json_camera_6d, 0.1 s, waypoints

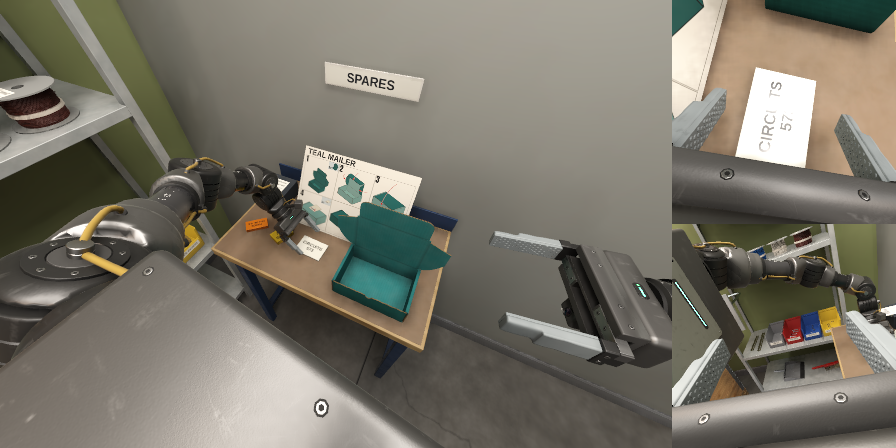R 199 60 287, -94 -21 27, 34 -65 68, 110. L -101 58 890, 60 71 36, -47 68 -56, 103. Base. Camera 771, 0 -64 -77
{"right": {"position": [0.199, 0.060, 0.287], "rotation": [-0.031, -0.728, -0.685, 0.338, -0.652, 0.679], "gripper": 0.110}, "left": {"position": [-0.101, 0.058, 0.890], "rotation": [0.644, -0.173, -0.745, -0.471, 0.679, -0.564], "gripper": 0.103}, "base": [0.000, 0.000, 0.000]}

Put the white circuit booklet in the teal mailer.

{"right": {"position": [0.199, 0.060, 0.287], "rotation": [-0.030, -0.728, -0.684, 0.338, -0.652, 0.679], "gripper": 0.110}, "left": {"position": [-0.098, 0.067, 0.900], "rotation": [0.648, -0.185, -0.739, -0.454, 0.685, -0.570], "gripper": 0.103}, "base": [0.000, 0.000, 0.000]}
